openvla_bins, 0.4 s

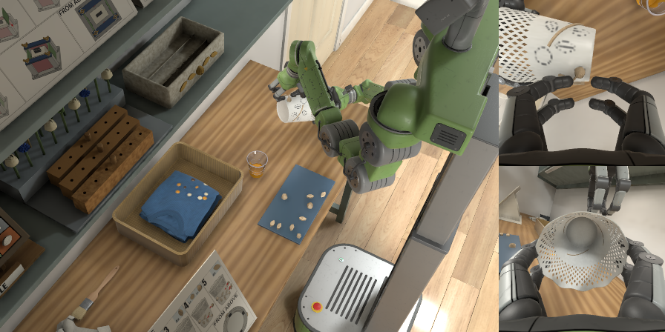R 227 -226 2028, -89 23 -40, -34 -92 21, 112, tips 18 -65 147, 18 64 147, -18 64 147, -18 -62 147. L 125 -255 1953, -16 37 92, -90 34 -29, 23, tips 19 19 131, 18 -20 131, -18 -19 130, -18 19 130. Base. Camera 1606, 3 -62 -78

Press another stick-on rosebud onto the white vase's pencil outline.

128 128 128 128 128 128 196 128 128 128 128 128 128 128 128 128 128 128 128 128 131 133 128 128 128 46 128 128 128 128 128 127 128 128 128 128 128 128 128 128 128
